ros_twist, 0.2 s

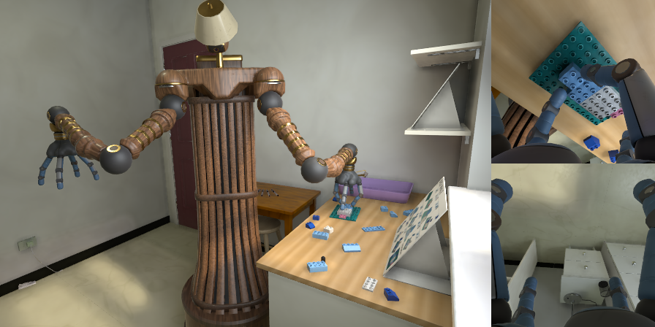R 230 -701 286, 0 0 -100, 98 17 0, 195, tips 0 -110 179, 109 0 179, 0 109 179, -109 0 179. L 118 652 47, 0 0 -100, 57 82 0, 36, tips 0 28 179, 143 0 160, 0 -27 179, -144 0 160. Base. Camera 1487 -11 566, -98 8 -20, 9 100 -4

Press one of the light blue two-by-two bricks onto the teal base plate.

right_twist: {linear: {x: 0.000, y: 0.000, z: 0.000}, angular: {x: 0.00, y: 0.00, z: 0.00}}
right_gripper: {position: 0.195}
right_thumb: {thumb_x: 0.000, thumb_y: 0.000, thumb_z: 0.000}
right_index: {index_x: 0.000, index_y: 0.000, index_z: 0.000}
right_middle: {middle_x: 0.000, middle_y: 0.000, middle_z: 0.000}
right_ring: {ring_x: 0.000, ring_y: 0.000, ring_z: 0.000}
left_twist: {linear: {x: -0.003, y: 0.000, z: 0.031}, angular: {x: 0.00, y: 0.00, z: 0.00}}
left_gripper: {position: 0.036}
left_thumb: {thumb_x: 0.000, thumb_y: 0.000, thumb_z: 0.000}
left_index: {index_x: 0.005, index_y: 0.000, index_z: -0.005}
left_middle: {middle_x: 0.000, middle_y: 0.000, middle_z: 0.000}
left_ring: {ring_x: -0.005, ring_y: 0.000, ring_z: -0.005}
cmd_vel: {linear: {x: 0.000, y: 0.000}, angular: {z: 0.00}}
